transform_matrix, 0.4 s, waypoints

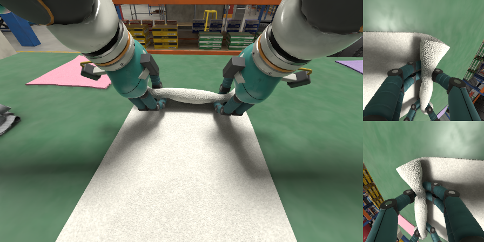R 456 -95 854, 55 14 -83, -84 5 -54, 6, tips 0 -17 147, 12 6 147, -12 8 147. L 466 55 856, 52 -22 -82, 83 -7 55, 3, tips 0 15 147, 12 -5 147, -12 -5 147. Base. Head 0 43. Camera 191 0 1037, 73 0 -68, 0 -100 0
right matrix: 0.035 -0.837 0.546 0.456 -0.989 0.049 0.138 -0.095 -0.142 -0.545 -0.826 0.854; gripper: 0.006; thumb: 0.000 -0.017 0.147; index: 0.012 0.006 0.147; middle: -0.012 0.008 0.147
left matrix: 0.178 0.834 0.522 0.466 0.973 -0.071 -0.219 0.055 -0.145 0.547 -0.825 0.856; gripper: 0.003; thumb: 0.000 0.015 0.147; index: 0.012 -0.005 0.147; middle: -0.012 -0.005 0.147
base: 0.000 0.000 0.000
head: 0.000 0.749

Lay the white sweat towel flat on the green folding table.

right matrix: 0.029 -0.860 0.509 0.458 -0.989 0.048 0.138 -0.095 -0.143 -0.507 -0.850 0.854; gripper: 0.000; thumb: 0.000 0.006 0.136; index: 0.012 -0.008 0.140; middle: -0.012 -0.008 0.140
left matrix: 0.172 0.857 0.485 0.466 0.974 -0.074 -0.215 0.055 -0.148 0.509 -0.848 0.857; gripper: 0.000; thumb: 0.000 -0.008 0.135; index: 0.012 0.008 0.139; middle: -0.012 0.008 0.139
